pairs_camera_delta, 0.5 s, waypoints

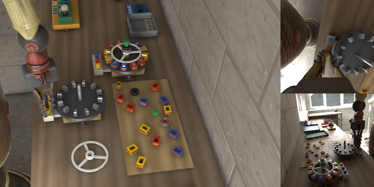R -295 45 1241, -4 69 72, 90 -28 32, 12. Camera 984, 4 -69 -72

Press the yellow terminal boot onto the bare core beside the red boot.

position x=+1 y=-2 z=-2 rotation rx=-0.2 ry=-0.1 rz=+0.0 grip=+15
